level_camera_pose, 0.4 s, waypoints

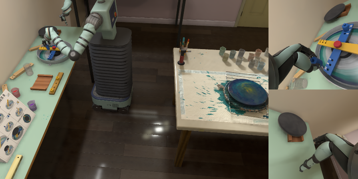R -707 1212 2179, 0 100 -1, -60 0 80, 81, tips 13 -10 103, 18 89 104, 3 90 105. L -768 1212 1756, 0 100 0, 89 0 -47, 19, tips 13 -24 104, 18 -55 105, 3 -55 105. Base. Camera 1376, 0 71 71, 100 0 0
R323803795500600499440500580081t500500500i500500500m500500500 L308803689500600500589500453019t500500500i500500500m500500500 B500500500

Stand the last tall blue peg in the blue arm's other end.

L307816692500600500588500453004t502484495i499510497m500507498
